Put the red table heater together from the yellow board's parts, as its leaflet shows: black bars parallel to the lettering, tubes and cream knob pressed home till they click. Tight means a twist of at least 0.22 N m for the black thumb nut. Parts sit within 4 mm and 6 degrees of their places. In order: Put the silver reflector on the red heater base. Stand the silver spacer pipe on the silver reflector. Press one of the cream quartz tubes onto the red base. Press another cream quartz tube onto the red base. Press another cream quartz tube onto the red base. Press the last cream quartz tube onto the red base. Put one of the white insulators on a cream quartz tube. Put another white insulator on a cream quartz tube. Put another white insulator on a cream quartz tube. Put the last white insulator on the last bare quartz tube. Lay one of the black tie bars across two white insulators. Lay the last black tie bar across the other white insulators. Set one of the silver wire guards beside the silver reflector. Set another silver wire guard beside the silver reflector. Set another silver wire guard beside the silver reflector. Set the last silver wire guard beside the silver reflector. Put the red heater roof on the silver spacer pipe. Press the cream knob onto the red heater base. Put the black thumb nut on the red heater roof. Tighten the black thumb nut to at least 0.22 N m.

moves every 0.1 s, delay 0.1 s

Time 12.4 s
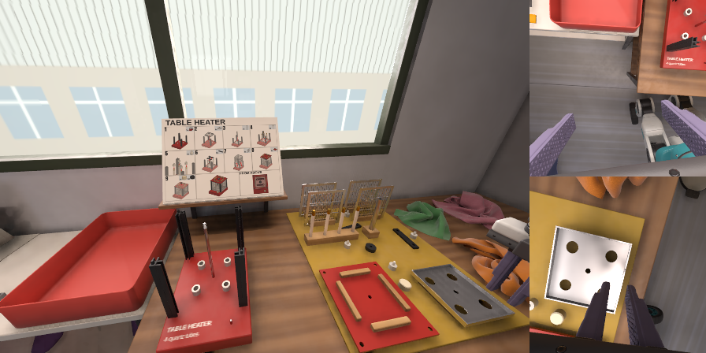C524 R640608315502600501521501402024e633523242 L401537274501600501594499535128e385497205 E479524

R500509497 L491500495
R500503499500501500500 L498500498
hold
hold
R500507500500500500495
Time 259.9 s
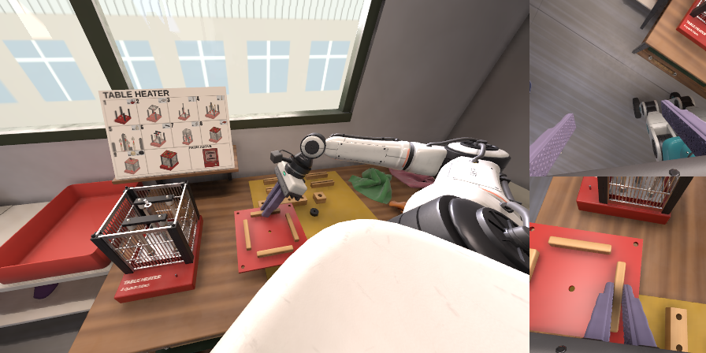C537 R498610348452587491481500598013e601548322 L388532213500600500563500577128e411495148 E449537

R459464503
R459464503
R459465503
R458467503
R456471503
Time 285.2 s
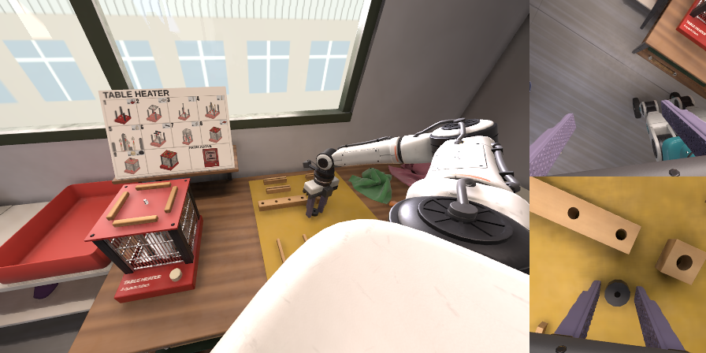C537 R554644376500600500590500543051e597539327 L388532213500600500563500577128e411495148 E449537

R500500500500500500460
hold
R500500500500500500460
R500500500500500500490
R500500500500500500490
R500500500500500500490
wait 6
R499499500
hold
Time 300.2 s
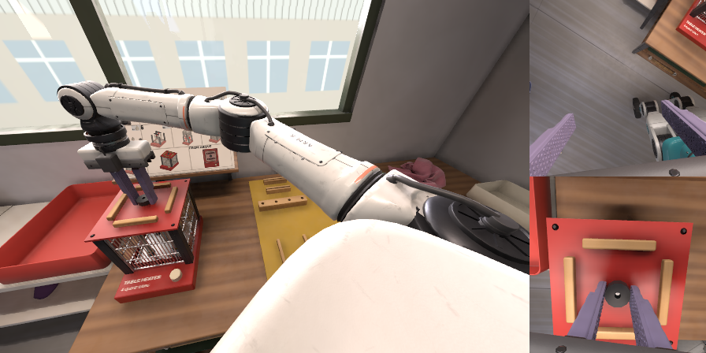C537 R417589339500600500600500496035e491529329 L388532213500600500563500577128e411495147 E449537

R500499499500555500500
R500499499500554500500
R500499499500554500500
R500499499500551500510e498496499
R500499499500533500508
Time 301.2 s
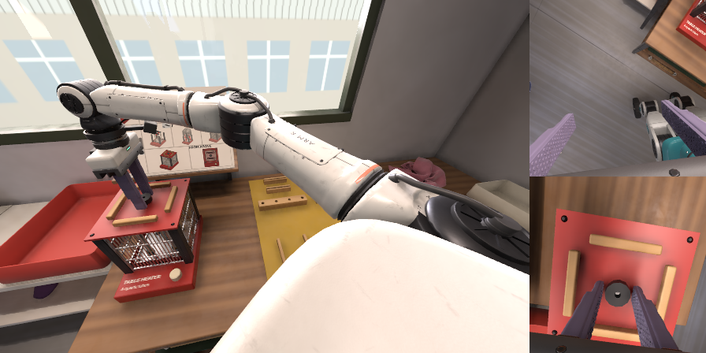C537 R417588339500600500519500402043e491528329 L388531213500600500563500577128e411494148 E449537

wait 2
R500500500500477500500
R500500499500454500500
R500500499500447500500
R500500501500446500500e498498499
R500500501499446500500
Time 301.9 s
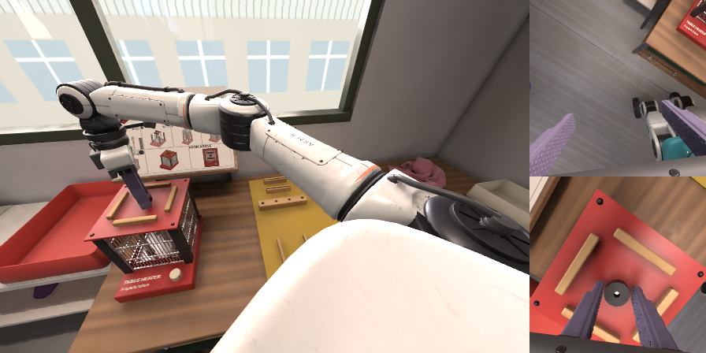C537 R417588338500600500566500425043e491529329 L388531213500600500563500577128e411494148 E449537

R499499500500446500500
R500500499500446500500
R500500500500446500500
R500500500500446500500e501500500
R500500500500446500500
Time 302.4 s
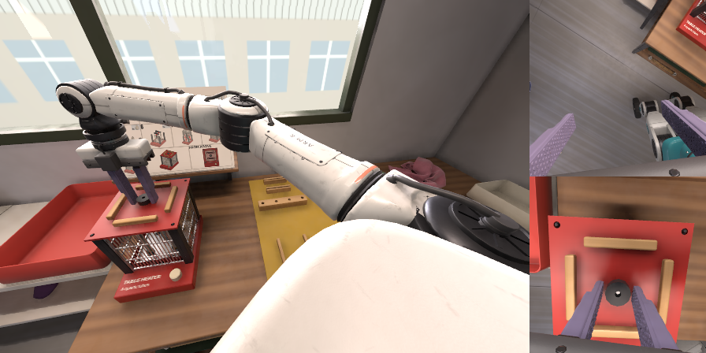C537 R417588338500600500598500518043e491529329 L388532213500600500563500577128e411495148 E449537

R500500500500446500500
R500501500500446500500e501499500
R500500500499445500500
R500499500500446500500
R500500500500446500500
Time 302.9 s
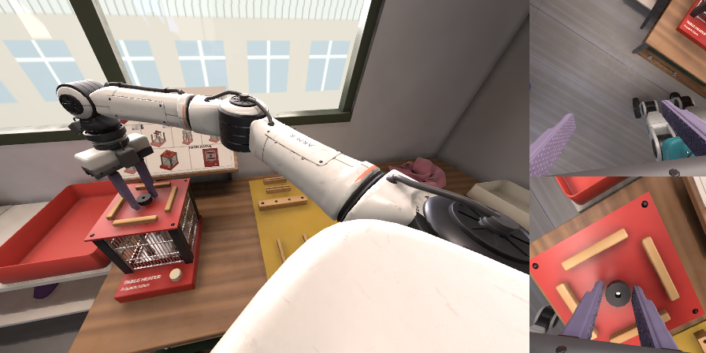C537 R417588338500600499536500593043e491529328 L388532213500600500563500577128e411495148 E449537

R500500500500446500500
R500500500500446500500e502498500
R500500500500446501500
R500500501500446501500
R500501500500446500500
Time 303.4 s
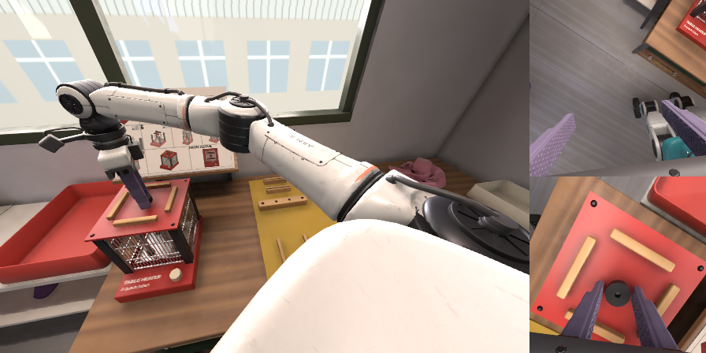C537 R417588338500600500439500579043e491530329 L388532213500600500563500577128e411495148 E449537

R500500500500446500500e498498499
R500499500500445500500
R500499500500445501500
R500501500499446500500
R500501501500446500500
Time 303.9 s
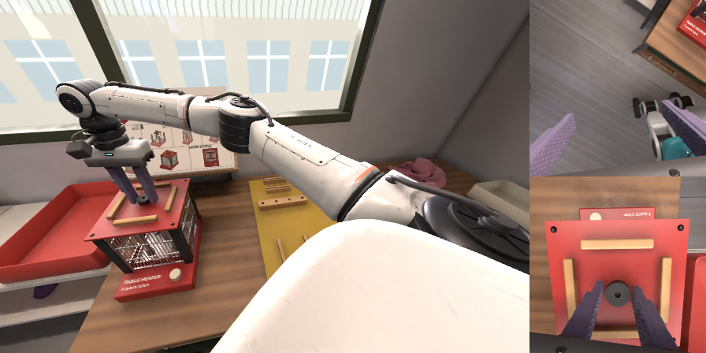C537 R417588338500600500401500489043e491530329 L388532213500600500563500578128e411495148 E449537

R499500500500446501500e502498501
R500499500500446501500
R500499500500449500460
R500500500500467500460
R500500500500487500460
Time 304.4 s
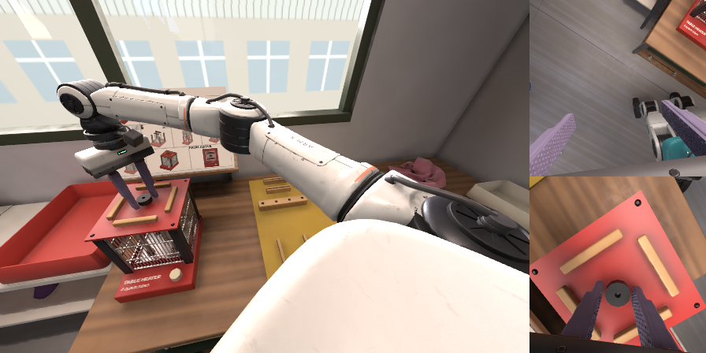C537 R417588339500600500456500410043e491531329 L388532213500600500563500577128e411495148 E449537

R500500500500497500465
hold
hold
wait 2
R500500500500523500500
R500500500500545500500e500497500
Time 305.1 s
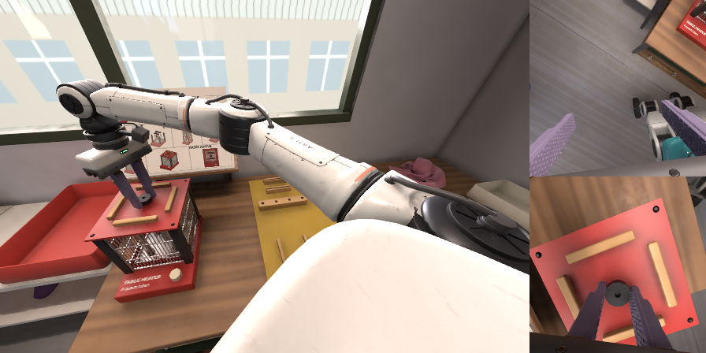C537 R417588338500600500467500406035e491531329 L388532213500600500563500577128e411495148 E449537

R500500500500553500500
R500500500500554500500
R500500500500555500500
R500500500500554499500e501499499
R500500500500554499500
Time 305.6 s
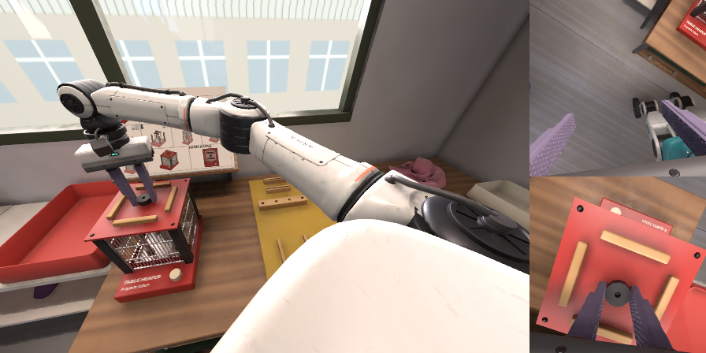C537 R417588338500600500404500472035e491531329 L388532213500600500563500578128e411495148 E449537

R500500500500554499500
R500500500500554499500e498498498
R500500500500555499500
R500500500500555499500
R500500500500554499500
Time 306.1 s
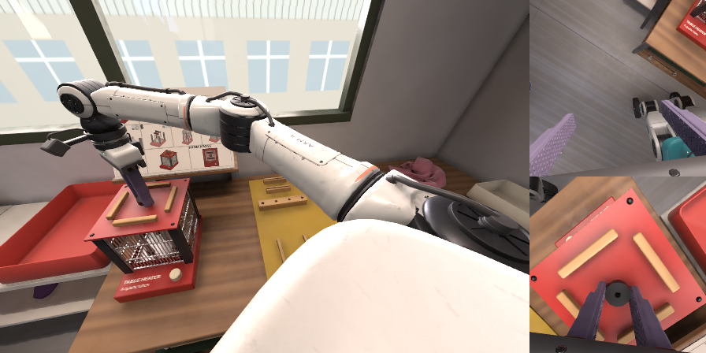C537 R417588339500600500426500567035e491530329 L388531213500600500563500578128e411495148 E449537

R500500500500554499500e498497498
R500500500500554499500
R500500500500554499500
R500500500500554499500
R500500500500555500500e500498500
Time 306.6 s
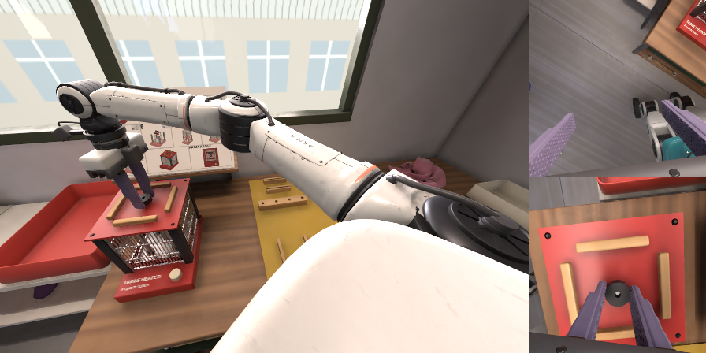C537 R417588339500600500518500598035e491530329 L388531213500600500563500577128e411494148 E449537

R500500500500555500500
R500500500500554500500
R500500500500554500500
R500499500500554500500e500497500
R500499500500554500500
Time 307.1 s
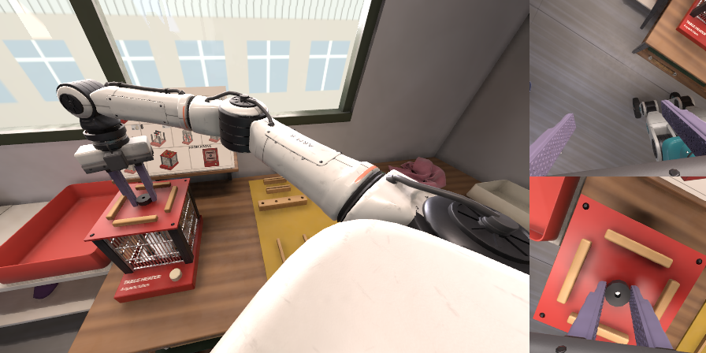C537 R417588339500600500594500535035e491530329 L388531213500600500563500577128e411495148 E449537

R500499500500554500500
R500499500500554499500e500497498
R500499500500554499500
R500499500500555499500
R500499500500555499500
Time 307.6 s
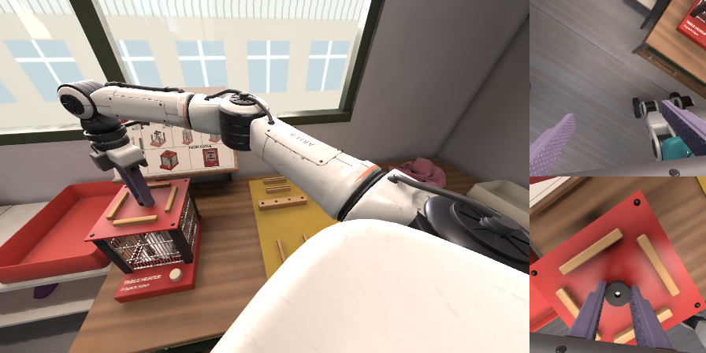C537 R417588339500600500579500439035e491529329 L388532213500600500563500577128e411495148 E449537

R500499500500551499510e500497498
R500499500500533500508
R500499500500513500500
hold
hold
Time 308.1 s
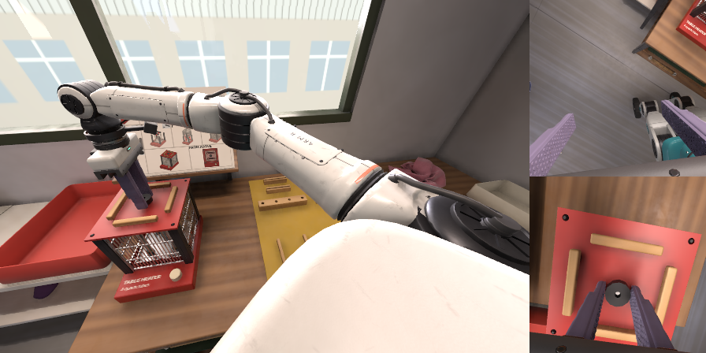C537 R417588339500600500520500402045e491528329 L388532213500600500563500577128e411495148 E449537

R500501499500500500500
hold
hold
R501500500
hold
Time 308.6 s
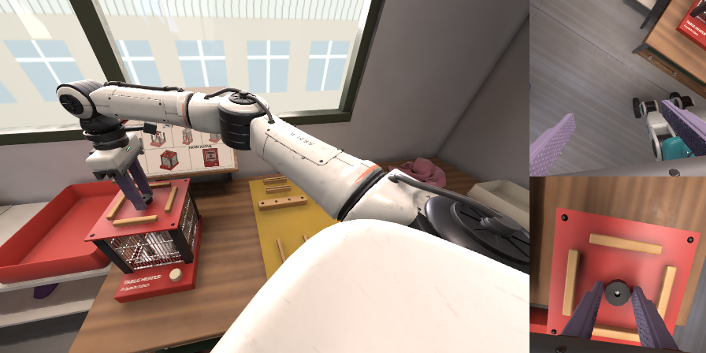C537 R417588338500600500519500402043e491528329 L388532213500600500563500577128e411495148 E449537

hold
hold
R500500500500478500500
R500500500500455500500
R500500500500446500500
R500500501500446500500e498498499
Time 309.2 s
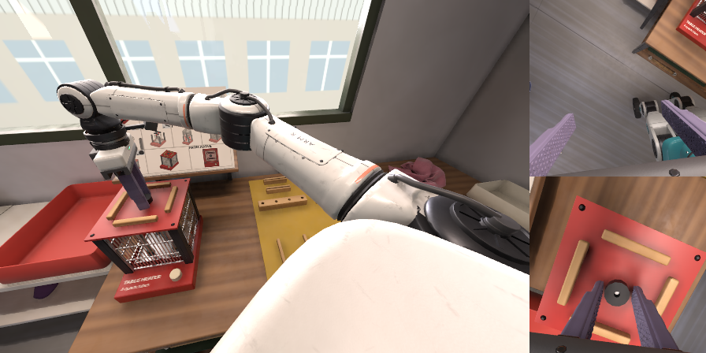C537 R417588338500600500550500413043e491529329 L388532213500600500563500577128e411495148 E449537

R500500500500446500500
R499499500500446500500
R500500500500446500500
R500500500499446500500
R501501500500446500500e499498500
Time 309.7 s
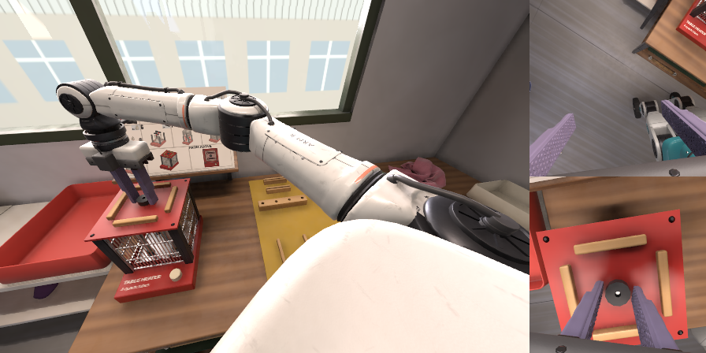C537 R417588338500600500600500497043e491529329 L388532213500600500563500577128e411495148 E449537

R500501500500446500500
R500500500500445500500
R500499500500445500500
R500500500500446500500
R500500500500446500500e501500500
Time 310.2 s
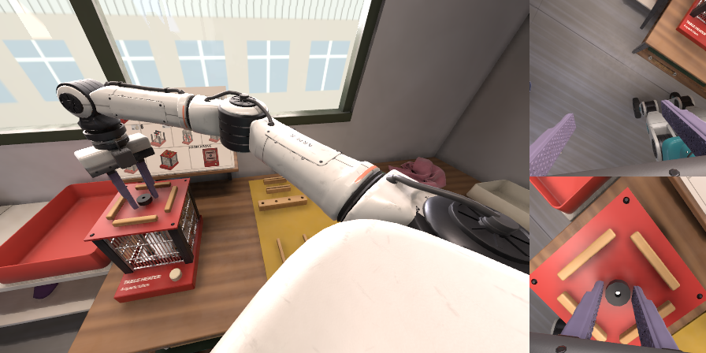C537 R417588338500600500554500584043e491529329 L388531213500600500563500578128e411494148 E449537

R500500499500446500500
R500500500500446500500
R500501500499446500500e499499499
R500500500500446501500
R500499500500446501500
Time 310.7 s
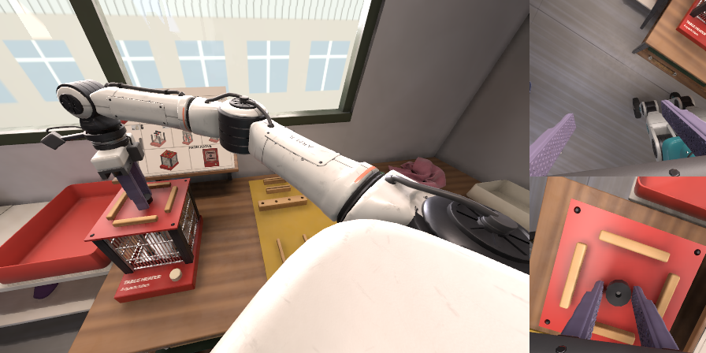C537 R417588338501600499456501590043e491530328 L388532213500600500563500577128e411495148 E449537

R500500500500446500500
R499500500500446500500
R499500500500446500500e501498499
R500500500500446500500
R500500500500446501500
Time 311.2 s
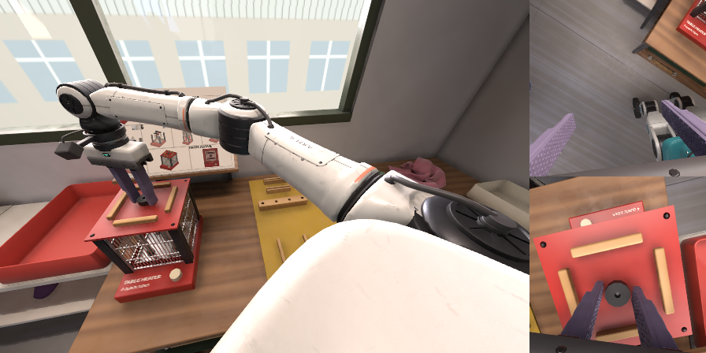C537 R417588338501600499400501509043e491530328 L388532213500600500563500577128e411495148 E449537

R500501500500446501500
R500500501500446500500
R500500500500446500500e499497499
R500500500499449500460
R500499500499467500460
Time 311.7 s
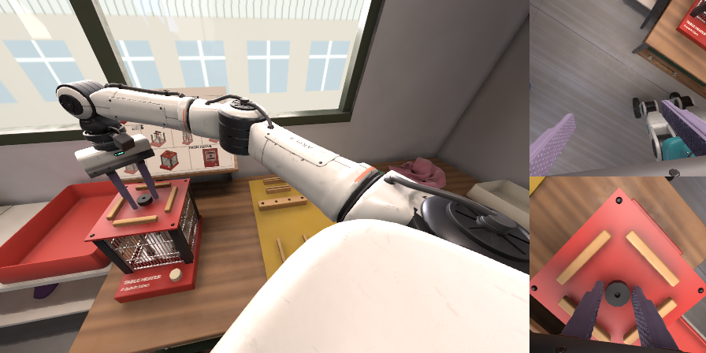C537 R417588338501600500440500420043e491530329 L388532213500600500563500578128e411495148 E449537

R500500500500486500460
R500500500500496501465
hold
hold
hold
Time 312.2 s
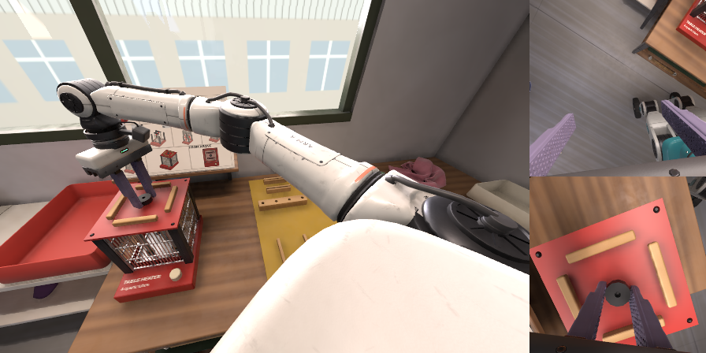C537 R417588338500600499468500405035e491530329 L388531213500600500563500577128e411494148 E449537

hold
R500500500500523500500
R500500500500546499500
R500500500500554499500e500499499
R500500500500554500500
R500500500501554499500
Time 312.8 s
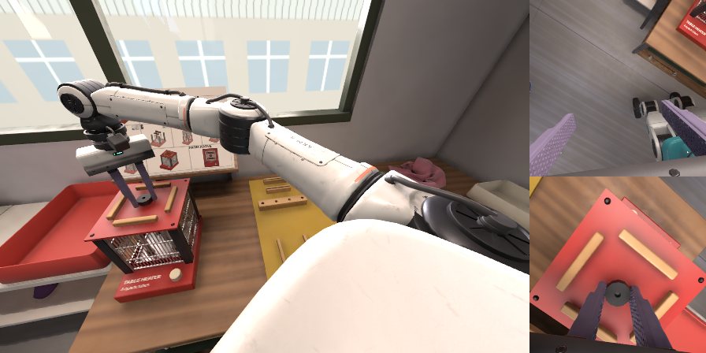C537 R417588338500600499417500444035e491531329 L388532213500600500563500577128e411495148 E449537

R500500500501554499500e498498498
R500500500500554499500
R500500500500555499500
R500500500500555499500e499498499
R500500500500554499500
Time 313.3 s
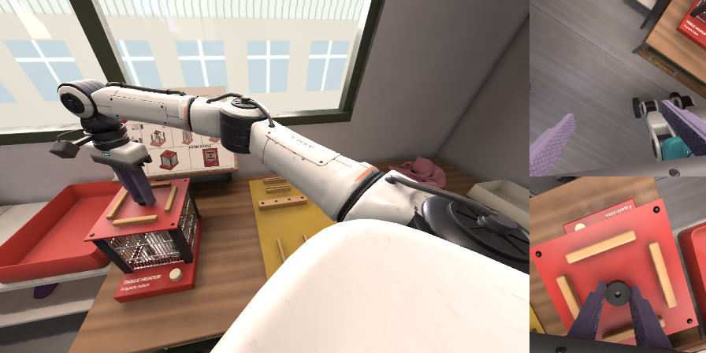C537 R417588338500600499409500542035e491530329 L388531213500600500563500577128e411495148 E449537

R500500500500554499500
R501500500500554499500
R501500500500554499500e499497499
R501500500500555499500
R500500500499555499500
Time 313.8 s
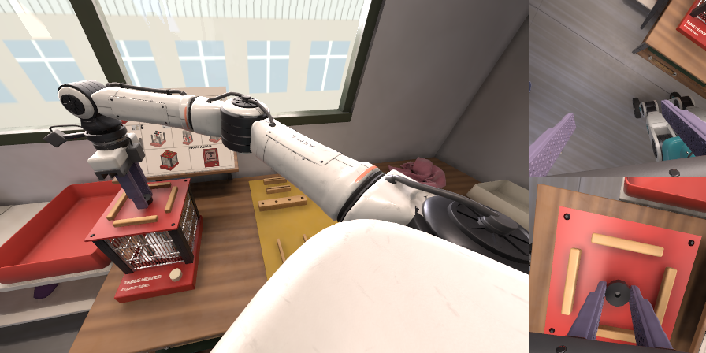C537 R417588339500600500488500599035e492530329 L388532213500600500563500578128e411495148 E449537

R500500500499554499500
R500500500499554499500e500497498
R500500499500554500500
R500500499500554500500
R500500499500554500500
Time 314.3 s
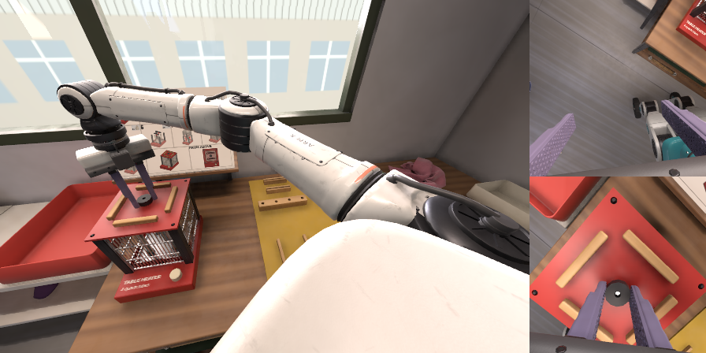C537 R417589339500600500578500562035e491529329 L388532213500600500563500577128e411495148 E449537

R500499499500554499500
R500499499500554499500e500498498
R500499499500554500500
R500499499500555500500
R500499499500555499500e500497498
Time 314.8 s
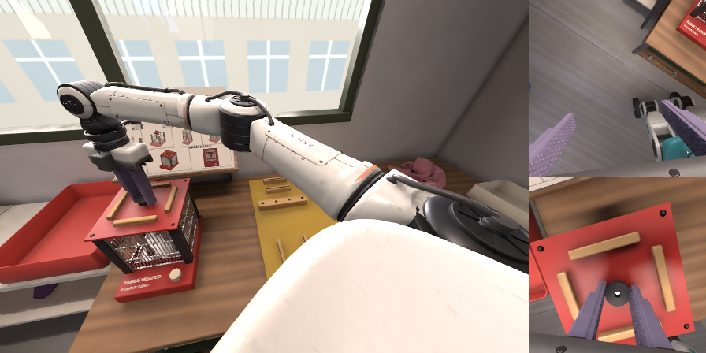C537 R417588338500600500594500465035e491529329 L388532213500600500563500578128e411495148 E449537

R500499499500554499500
R500499499500554499500
R500499499500551500510
R500499499500533500508e501498500
R500499500500514500500
